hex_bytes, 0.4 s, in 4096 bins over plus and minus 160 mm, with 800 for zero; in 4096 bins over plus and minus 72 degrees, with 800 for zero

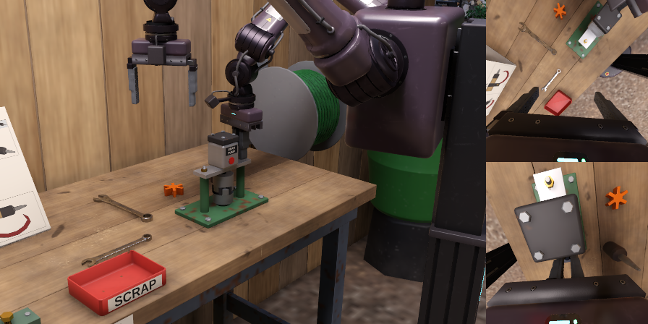R 0 447 1332, -1 100 0, -65 0 76, 12. L -161 261 1125, 0 100 0, 99 0 -14, 110. Base. Camera 578, 0 33 94, 100 -1 0

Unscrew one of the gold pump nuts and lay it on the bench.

7FB7F87FE7F7803291FFF7FF8047FE800800800000800800800
